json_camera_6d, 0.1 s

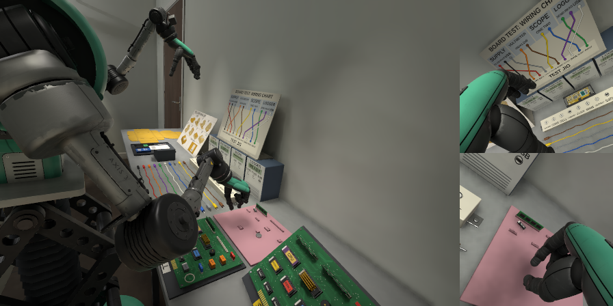R 21 189 750, -4 95 31, 91 -10 41, 6, tips 15 32 125, 15 62 126, 6 43 71, -10 39 64, -22 39 57. L -187 -327 872, -9 95 31, -82 10 -56, 96, tips 15 12 123, 21 -106 124, 4 -106 125, -13 -107 122, -28 -104 102. Base. Camera 478, 9 -95 -31
{"right": {"position": [0.021, 0.189, 0.750], "rotation": [-0.415, -0.301, 0.859, 0.909, -0.097, 0.405], "gripper": 0.006, "thumb": [0.015, 0.032, 0.125], "index": [0.015, 0.062, 0.126], "middle": [0.006, 0.043, 0.071], "ring": [-0.010, 0.039, 0.064], "little": [-0.022, 0.039, 0.057]}, "left": {"position": [-0.187, -0.327, 0.872], "rotation": [0.566, 0.304, -0.766, -0.819, 0.104, -0.564], "gripper": 0.096, "thumb": [0.015, 0.012, 0.123], "index": [0.021, -0.106, 0.124], "middle": [0.004, -0.106, 0.125], "ring": [-0.013, -0.107, 0.122], "little": [-0.028, -0.104, 0.102]}, "base": [0.000, 0.000, 0.000]}

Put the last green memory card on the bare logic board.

{"right": {"position": [0.067, 0.183, 0.779], "rotation": [-0.431, -0.303, 0.850, 0.901, -0.084, 0.426], "gripper": 0.006, "thumb": [0.015, 0.032, 0.125], "index": [0.015, 0.061, 0.126], "middle": [0.006, 0.043, 0.073], "ring": [-0.010, 0.039, 0.065], "little": [-0.021, 0.039, 0.059]}, "left": {"position": [-0.188, -0.327, 0.872], "rotation": [0.566, 0.304, -0.766, -0.819, 0.104, -0.564], "gripper": 0.096, "thumb": [0.015, 0.012, 0.123], "index": [0.021, -0.106, 0.124], "middle": [0.004, -0.106, 0.125], "ring": [-0.013, -0.107, 0.122], "little": [-0.028, -0.104, 0.102]}, "base": [0.000, 0.000, 0.000]}
